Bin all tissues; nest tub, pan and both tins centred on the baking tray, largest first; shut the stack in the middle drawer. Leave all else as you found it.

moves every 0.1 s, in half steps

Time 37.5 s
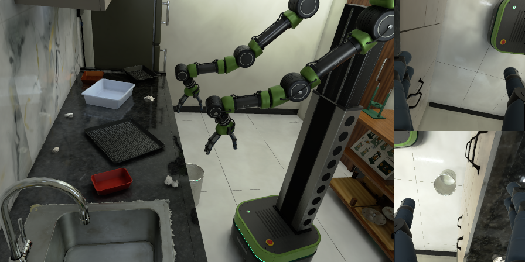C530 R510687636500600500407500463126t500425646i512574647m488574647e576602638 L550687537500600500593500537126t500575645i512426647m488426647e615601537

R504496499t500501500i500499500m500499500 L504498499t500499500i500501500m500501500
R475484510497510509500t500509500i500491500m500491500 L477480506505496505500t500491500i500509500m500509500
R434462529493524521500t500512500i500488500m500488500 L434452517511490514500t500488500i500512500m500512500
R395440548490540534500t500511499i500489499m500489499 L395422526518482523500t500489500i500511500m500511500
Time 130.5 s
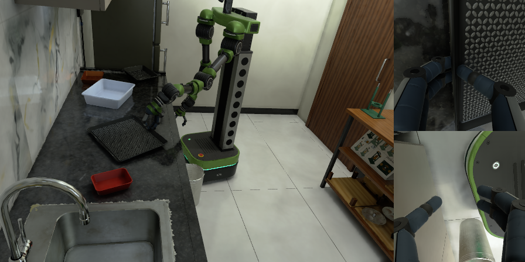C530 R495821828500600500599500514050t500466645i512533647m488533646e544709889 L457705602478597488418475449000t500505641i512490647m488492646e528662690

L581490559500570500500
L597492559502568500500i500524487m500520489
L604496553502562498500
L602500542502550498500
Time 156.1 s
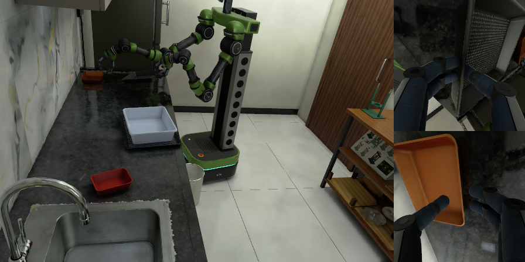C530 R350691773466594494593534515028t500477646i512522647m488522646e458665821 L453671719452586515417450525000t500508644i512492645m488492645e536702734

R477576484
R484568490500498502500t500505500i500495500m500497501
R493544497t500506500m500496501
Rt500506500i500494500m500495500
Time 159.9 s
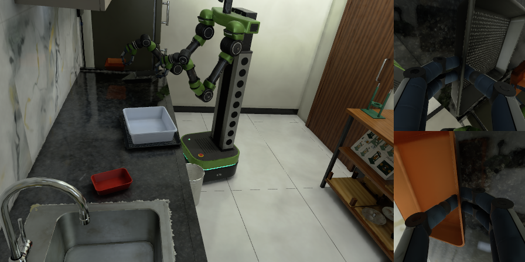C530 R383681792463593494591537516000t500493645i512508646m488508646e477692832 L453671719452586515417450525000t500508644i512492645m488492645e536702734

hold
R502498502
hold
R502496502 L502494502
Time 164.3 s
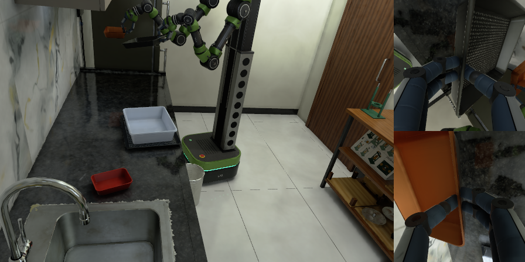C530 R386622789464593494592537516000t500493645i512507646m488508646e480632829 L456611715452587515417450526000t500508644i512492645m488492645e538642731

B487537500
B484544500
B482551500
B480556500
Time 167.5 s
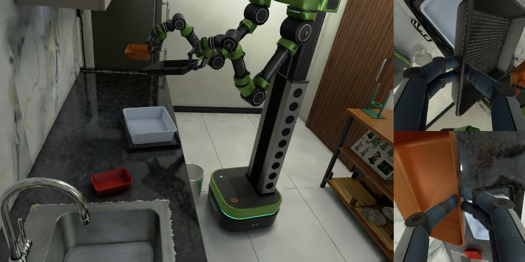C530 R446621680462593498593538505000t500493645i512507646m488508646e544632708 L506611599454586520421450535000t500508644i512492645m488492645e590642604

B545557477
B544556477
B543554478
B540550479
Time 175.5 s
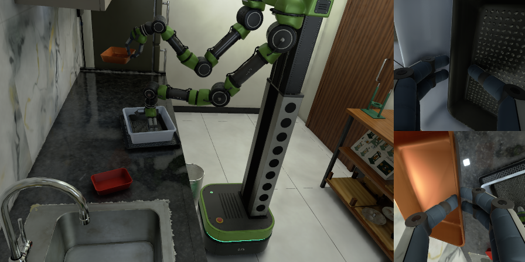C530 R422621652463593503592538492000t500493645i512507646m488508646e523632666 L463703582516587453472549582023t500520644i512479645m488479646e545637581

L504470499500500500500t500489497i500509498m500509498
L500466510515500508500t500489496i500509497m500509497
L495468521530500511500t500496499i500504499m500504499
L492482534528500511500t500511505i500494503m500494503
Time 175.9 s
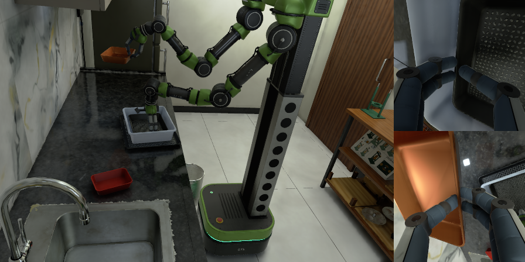C530 R422621651462593503592538492000t500493645i512507646m488508646e523632666 L463699583514590459471543585002t500508640i512489643m488489643e546638580

L487500541
L490522534
L495536519502500500500
L503532495t500501500
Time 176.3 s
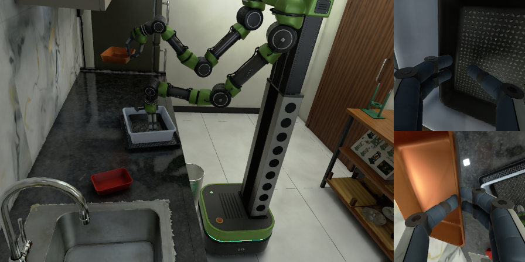C530 R422621651463593503592538492000t500493645i512507646m488508646e523632666 L461701589511593466470536588021t500520646i512482646m488482647e546638581

L511520480
L512508474
Rt500522487m500481490 L510502478
L508500487
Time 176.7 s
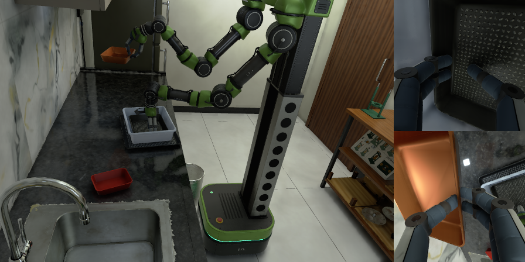C530 R422621651462593503592538492000t500493645i512507646m488508646e523632666 L462704586512593466470536588022t500520645i512482646m488482647e547638579

L505498493
L502484502i500499500m500499500
R508502497 L499470506
R536526474500496502500 L499452508
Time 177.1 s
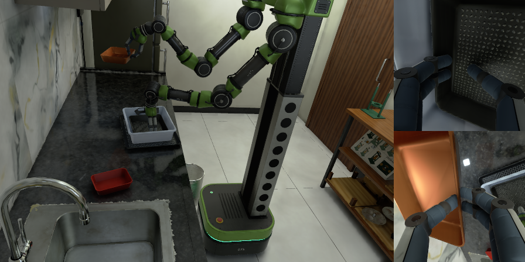C530 R422621651463593503592538492000t500493645i512507646m488507646e523632666 L462702585512593466470536588022t500520645i512481647m488481647e547639579

R570554446500492502500 L499442506
R595578425500486500500 L503434504
R605588415500484500500 L508432497498504502500t500503500i500497500m500497500
R605592413500480500500 L526430463489522508500
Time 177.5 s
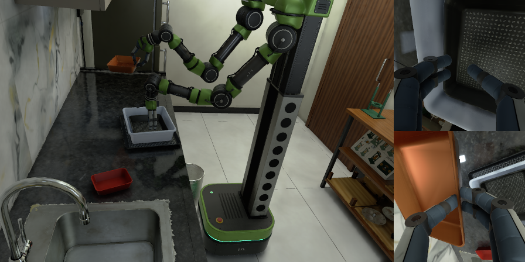C530 R434632641462593501593538498000t500493645i512507646m488507646e535640665 L462692586511593466470536588024t500521645i512480647m488480647e547639580

R605594413500478500500 L548432421476546514500i500498500m500498500
R603594414500474500500 L571444382466562516500
R605592413500472500500 L586458360462570515500
R605590413500470500500 L594476350461572509500
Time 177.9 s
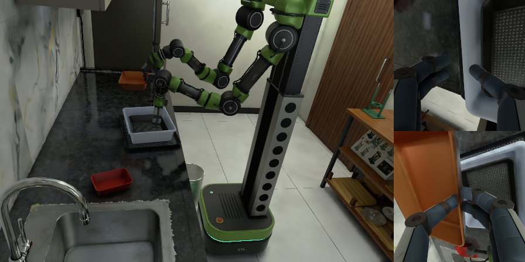C530 R450647627462593497592538510000t500493645i512507646m488507646e552648666 L470683571491587452492547588028t500523646i512478647m488478647e560646576

R605590413498470500500 L598490348460572503500
R601594414498470500500 L600500347459572497500
R593594424498470500500 L600506349460572491500
R566570446500478500500 L602510349461572484500
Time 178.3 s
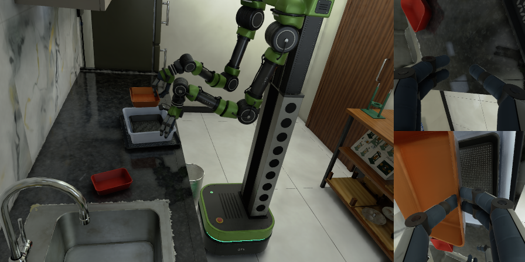C530 R466662613464593490589538525000t500493645i512507646m488507646e565652670 L484682545469576443524564573028t500523646i512478647m488478647e580652572

R538538473 L603514351464570478500
L605518352467568471500
R504502499498498500500 L600518361472564468500
L574514400481546473500
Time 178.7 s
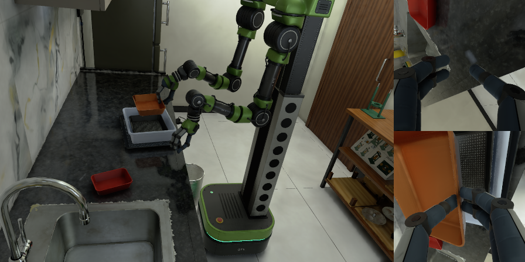C530 R470668609464593488588538530000t500493645i512507646m488507646e569653672 L500684522456570444556570544028t500523646i512478647m488478647e594654572

L543508444489526484500
hold
hold
hold
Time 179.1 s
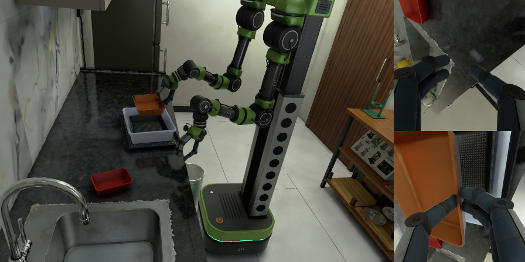C530 R470668609465593488588538530000t500493645i512507646m488507646e569653672 L505685514454571446565568534028t500523646i512478647m488478647e595654572

hold
L535504456495518485500
L566510408491538469500
L593516369492552453500
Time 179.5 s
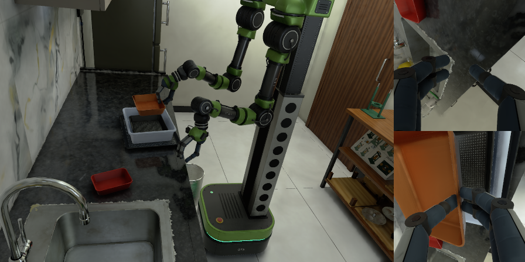C530 R470668609465593488588538530000t500493645i512507646m488507646e569653672 L508686509455573448572564527028t500523646i512478647m488478647e595654572

L604516357495556444500
L605516354502554439500
L605512352505550436500
L603510351513546433500
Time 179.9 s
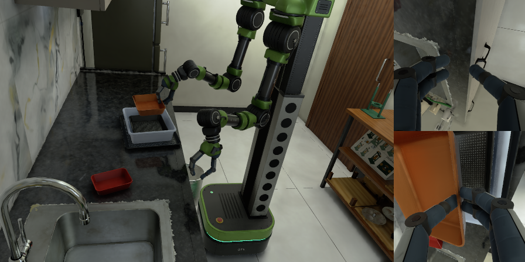C530 R470668609464593488588538530000t500493645i512507646m488507646e569653672 L522689489463583459591542504028t500523646i512478647m488478647e589653565

L603506351519542430500
L600504349525538429500
L600502349528534428500
L596500350535530429500
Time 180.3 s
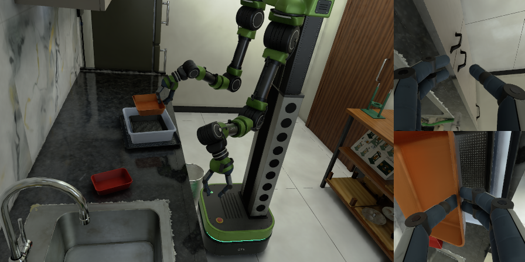C530 R470668609464593488588538530000t500493645i512507646m488507646e569653672 L540691462493597476598502481028t500523646i512478647m488478647e578648547

L591498357535526433500
L568496395528518451500
L541494440
hold
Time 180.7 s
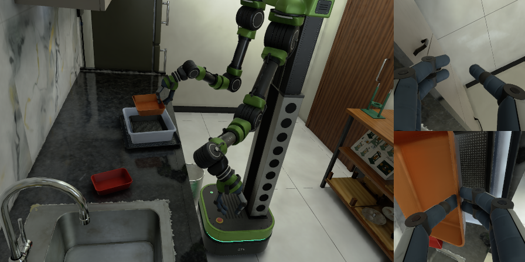C530 R470668608464593488588538530000t500493645i512507646m488507646e569653672 L552691443521597492592478468028t500523646i512478647m488478647e570637527

hold
hold
hold
hold
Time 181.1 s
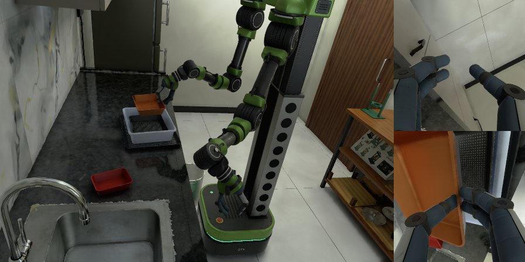C530 R470668609464593488588538530000t500493645i512507646m488507646e569653672 L553691442522597492592476468028t500523646i512478647m488478647e570636526

hold
R502498500
hold
hold
hold
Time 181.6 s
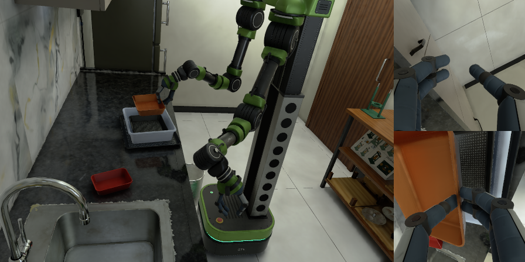C530 R470668608464593488588538530000t500493645i512507646m488507646e569653672 L553691442522597492592476468028t500523646i512478647m488478647e570636526

hold
R496542501507500483500
R490586500514500463500
R488620500518500448500
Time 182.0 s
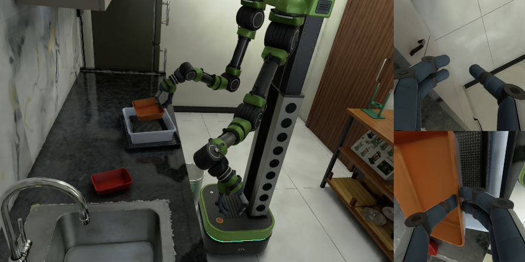C530 R470676608475597492591526531000t500493645i512507646m488507646e566652670 L553691442522597492592476468028t500523646i512478647m488478647e570636526

R490624502519500444500
R496614503518500448500
R501598504515500457500
R507578505511500468500
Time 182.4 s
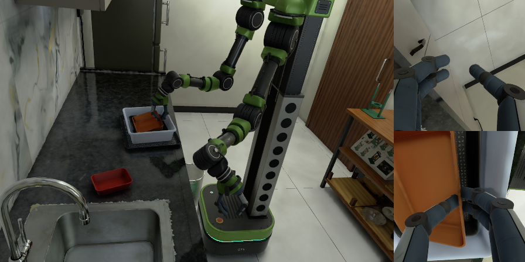C530 R469695608504600501594496533000t500494645i512507646m488507646e555649664 L553691442522597492592476468028t500523646i512478647m488478647e570636526

R509558505507500479500
R507536503504500489500
Ri500478488
hold
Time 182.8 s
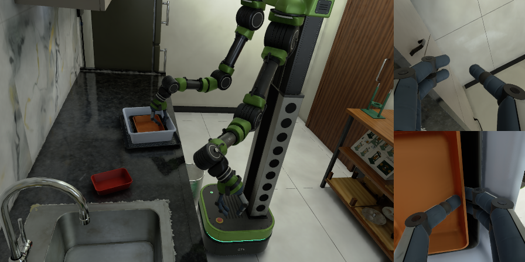C530 R470701609511599504594489532000t500494644i512508646m488508646e552647662 L553691442522597492592476468028t500523646i512478647m488478647e570636526

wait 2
R503498504500500498500
Rt500516492i500483491m500485493
Rt500505498i500494498m500495498
R500500502t500499500i500501500m500501500
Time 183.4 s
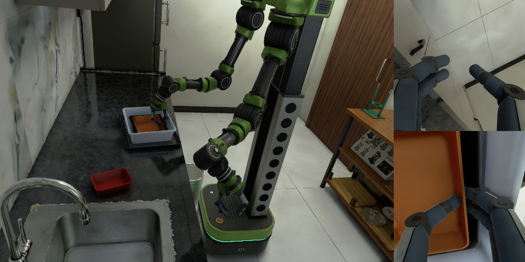C530 R470701609511599504594488532000t500494644i512508647m488509647e552647662 L553691442522597492592476468028t500523646i512478647m488478647e570636526

Rt500498500i500502500m500502500
Rt500497499i500503499m500503499
Rt500496499i500503499m500503499
Rt500497500i500503500m500503500
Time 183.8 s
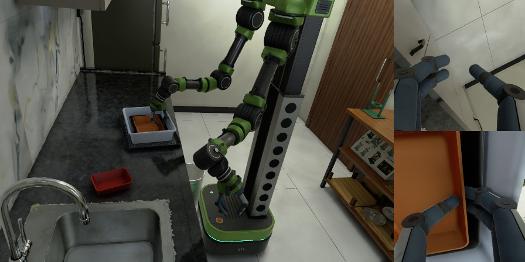C530 R470701609511599504594488532004t500490643i512511646m488511646e551647662 L553691442522597492592476468028t500523646i512478647m488478647e570636526

Rm500503500
Rt500495501i500505500m500506500
R500494502502500498500t500495501m500507500
R498490500503500493500t500495501i500504500m500507501
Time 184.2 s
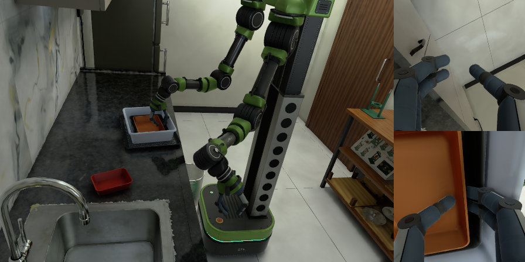C530 R470701609512599504594487532014t500485645i512516646m488517646e551647662 L553691442522597492592476468028t500523646i512478647m488478647e570636526

R498488500503500491500t500497501
R498480500503500491500t500498501m500501501
R498452500m500498500
R496418501t500499500
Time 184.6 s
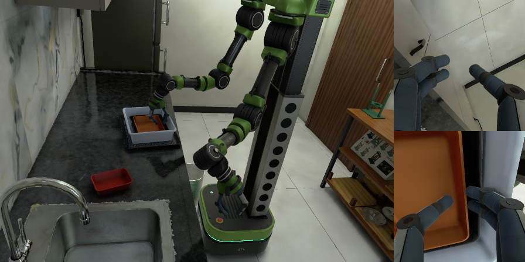C530 R469696608516599506593483532018t500483646i512517646m488519647e548645660 L553691442522597492592476468028t500523646i512478647m488478647e570636526

R498388502m500498500
R500378502
R503406504
R502446502
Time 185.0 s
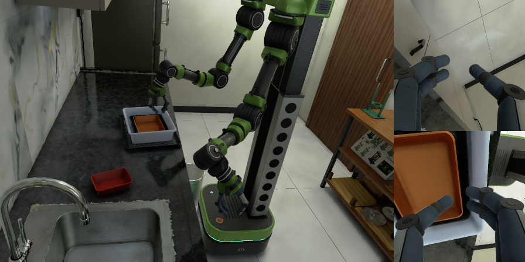C530 R469679608516599506593483532018t500482645i512517646m488517647e546644658 L553691442522597492592476468028t500523646i512478647m488478647e570636526

hold
hold
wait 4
R501498504
hold
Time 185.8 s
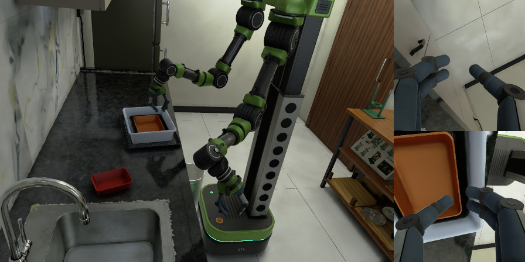C530 R469678608516598506593483532018t500482645i512517646m488517647e545643658 L553691442522597492592476468028t500523646i512478647m488478647e570636526

hold
R503498504 B500501497
B502503489
B504507476
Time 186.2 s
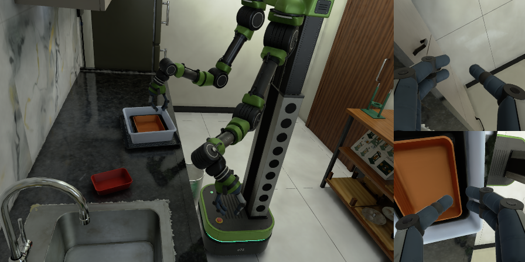C530 R469678610516598506594483531018t500482645i512517646m488517647e546643658 L551691442522597492591476467028t500523646i512478647m488478647e568636526

B505510463
B507513452
B509516442
B511519433
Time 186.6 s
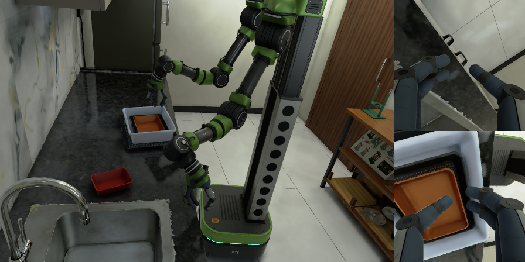C530 R465678625517598503597483516018t500482645i512517646m488517647e547643661 L520691447521597489585476453028t500523646i512478647m488478647e553636527

B511520426
B512521422
B512522419
B513522419
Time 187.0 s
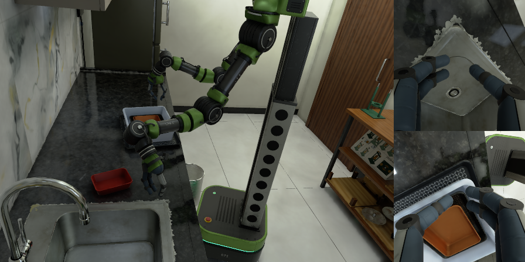C530 R463678649517598499598483494018t500482645i512517646m488517647e552643665 L477691463518597484572476435028t500523646i512478647m488478647e528636533

B513521421
B512520425
B510519430
B509517438
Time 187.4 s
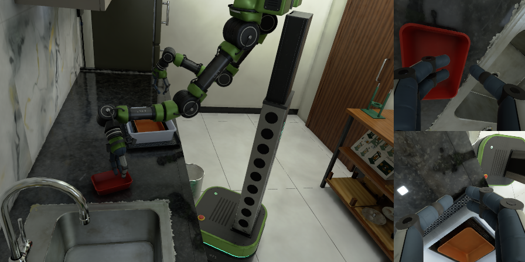C530 R466678670517598495595482474018t500482645i512517646m488517647e557644668 L441691486514597481557476421028t500523646i512478647m488478647e505636544

L506496501500500500500 B508514448
B506511459
B504508471
B502505485
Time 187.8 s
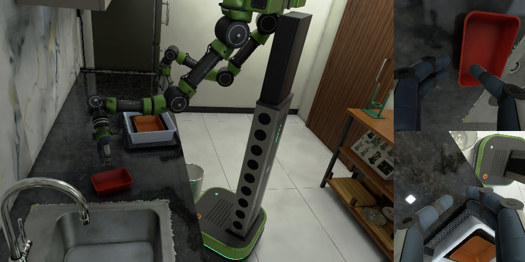C530 R469678681516598494591483463018t500482645i512517646m488517647e560644669 L424691500512597479548476416028t500523646i512478647m488478647e493636553

hold
hold
hold
hold
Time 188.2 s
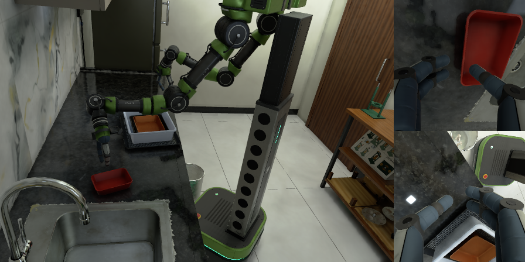C530 R470678681516598494591483463018t500482645i512517646m488517647e560644669 L425691500512597479548476416028t500523646i512478647m488478647e492636553

L500498502
hold
hold
hold
hold
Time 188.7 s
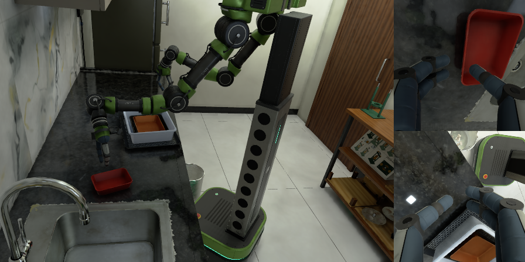C530 R470678681516598494591483463018t500482645i512517646m488517647e560644669 L424691500512597479548476416028t500523646i512478647m488478647e492636553

L518526485
L528554473
L532572470500498500500
L521564480t500496500i500504500m500504500
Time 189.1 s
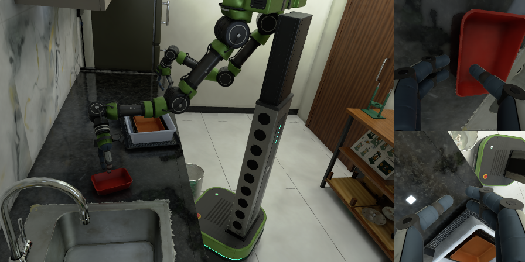C530 R470678681516598494591483463018t500482645i512517646m488517647e560644669 L427699497512597480548476416028t500523646i512478647m488478647e493637552

L512542490t500495500i500505500m500505500
Lt500495500i500505500m500505500
Lt500495500i500505500m500505500
Lt500495500i500505500m500505500
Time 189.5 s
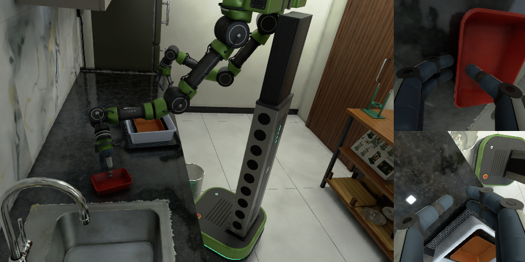C530 R470678681516598494591483463018t500482645i512517646m488517647e560644669 L428703496512597479549476416015t500516646i512484647m488484647e493637551

Lt500495500i500505500m500505500
Lt500495500i500505500m500505500
Lt500495500i500505500m500505500
Lt500495500i500505500m500506500
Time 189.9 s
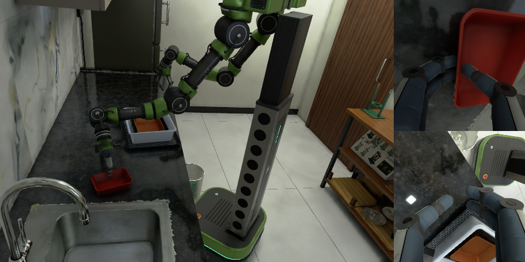C530 R470678681516598494591483463018t500482645i512517646m488517647e560644669 L428703496512597479549476416003t500510646i512490647m488490647e493637551

L502498502t500495500i500505500m500506500
L502496502t500497500i500503500m500503500
L502484502498500498500t500491495i500507496m500507496
L502468502493500497500t500481489i500514493m500514492
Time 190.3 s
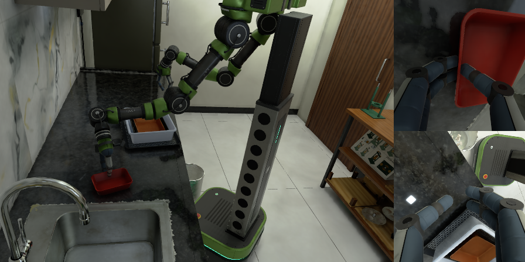C530 R470678681516598494591483463018t500482645i512517646m488517647e560644669 L428702496513597479549475416000t500508645i512492646m488493647e493637551

L502444502491500495500t500475484i500519489m500520489
L503426508489502494500m500519490
L510412535491516495500t500477486m500519490
L522410569495532497500i500519491
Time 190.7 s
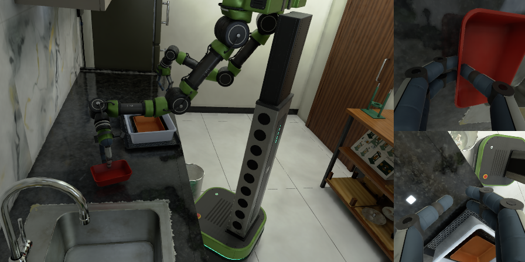C530 R469678681516598494591483463018t500482645i512517646m488517647e560644669 L428691498514595473544470416000t500507644i512493646m488493646e494638553

L534422606498548498500
L542440629498556500500
L548454640498560500500
L549462644500560500500
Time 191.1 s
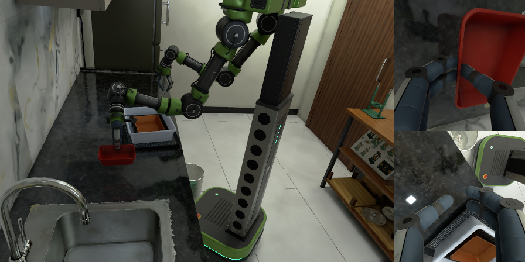C530 R470678681516598494591483463018t500482645i512517646m488517647e560644669 L435681518505595469517469406000t500507644i512493646m488493646e511648564

L551464644500562500500
L550466642500564500500
L552464641500566500500
L554460641500568500500
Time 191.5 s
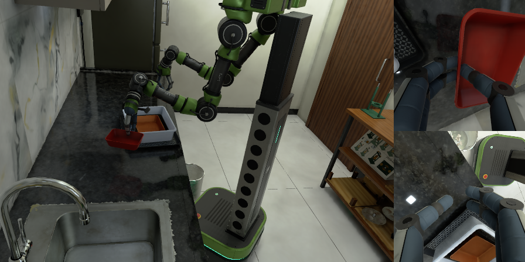C530 R470678681516598494591483463018t500482645i512517646m488517647e560643669 L441677538496595469487469406000t500507644i512493646m488493646e529653570

L556458641502568500500
L554460639502570500500
L554462639502568500500
L552466641500568500500
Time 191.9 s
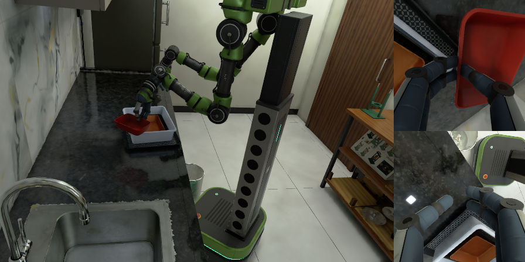C530 R470678681516598494591483463018t500482645i512517646m488517647e559643669 L451670563483595474449469420000t500507644i512493646m488493646e545654570

L553472643500566500500
L551478646502564500500
L549488646502562500500
L547498646502560500500
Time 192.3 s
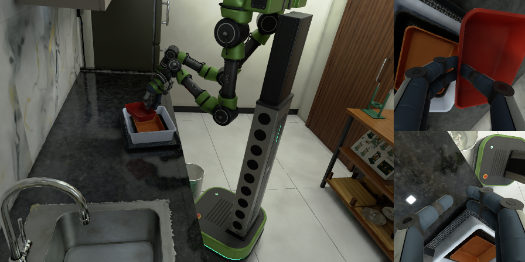C530 R470678681516598494591483463018t500482645i512517646m488517647e559643669 L459666587475595481424469443000t500507644i512493646m488493646e552654565

L545512645502560500500
L541524633502558500500
L530522596502542500500
L517516554502524500500
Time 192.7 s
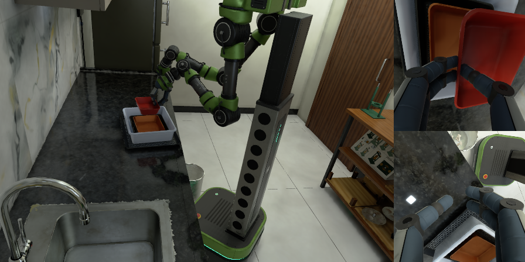C530 R470678681516598494591483463018t500482645i512517646m488517647e559643669 L464669605471595488411469465000t500507644i512493646m488493646e553653561

hold
hold
hold
hold
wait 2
